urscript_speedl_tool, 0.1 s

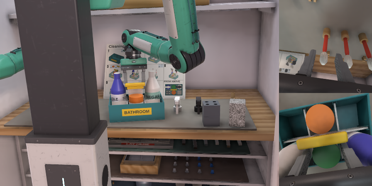R -37 358 1352, 1 98 -22, -100 0 -4, 62. L -331 343 1431, 9 90 42, -98 1 21, 40. Base. Camera 1287, -1 28 96, 100 5 0

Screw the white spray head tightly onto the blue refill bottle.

speedl(in_tool([0.002, -0.005, -0.100, 0.00, 0.00, 0.00]), a=5) # right
rq_move(112) # right
speedl(in_tool([0.000, 0.000, 0.000, 0.00, 0.00, 0.00]), a=5) # left
rq_move(163) # left
set_base([0.000, 0.000, 0.00])
